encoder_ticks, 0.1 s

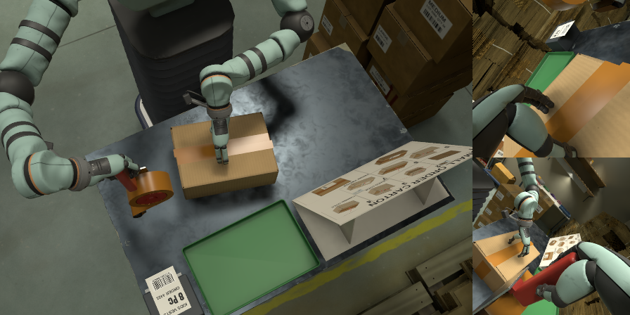R joints 57 61 -20 71 -109 120 78, 508 -322 1147, 1 17 -99, 11 98 17, 16, tips 13 26 104, 16 55 105, 3 54 105. L joints 56 15 -63 94 50 -97 94, 456 -70 916, 1 0 -100, -96 28 -1, 63, tips 13 -1 105, 18 -77 105, 3 -77 105. Torso joints 316. Base. Camera 912 -281 2092, -32 19 -93, 46 89 2
2694,2747,1822,2851,806,3409,2935,16,13,26,104,16,55,105,3,54,105,2690,2218,1329,3116,2620,940,3113,63,13,-1,105,18,-77,105,3,-77,105,316,0,0,2048

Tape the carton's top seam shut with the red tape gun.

2692,2695,1892,2875,837,3359,3050,1,14,58,88,17,31,95,4,42,99,2684,2217,1321,3107,2607,956,3110,48,14,-8,106,18,-78,105,3,-78,106,316,0,0,2048
